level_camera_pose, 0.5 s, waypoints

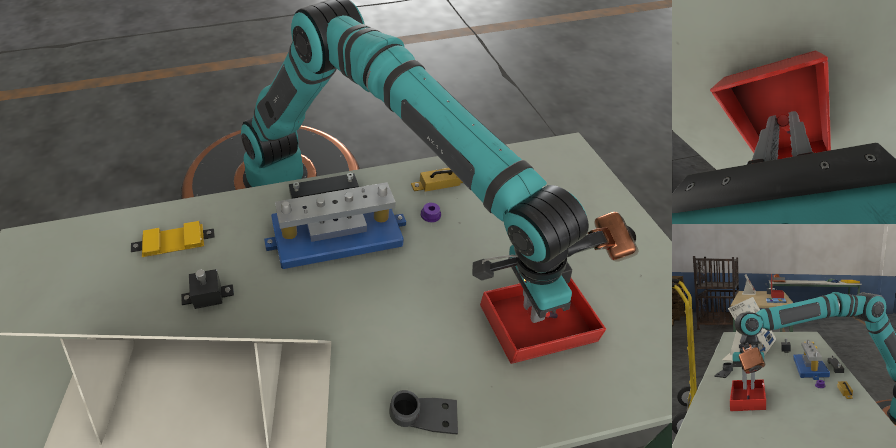R 310 765 500, 18 98 4, -22 0 98, 16. Base. Camera 810, -2 74 67, 100 3 0
R577691375518598504478500598016 B500500500

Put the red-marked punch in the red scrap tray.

R576697375500600500478500598009 B501500500
